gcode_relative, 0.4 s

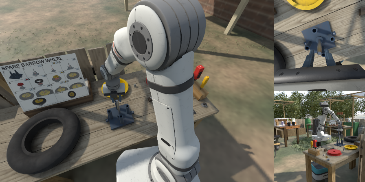R 432 204 194, 2 0 -100, -4 -100 0, 30. Base. Head -7 49. Camera 1 140 757, 65 -8 -75, -13 -99 0

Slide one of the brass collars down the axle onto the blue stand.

G91 G1 X8.9 Y-59.2 Z28.6 A-0.1 B4.1 C0.0 S48.7
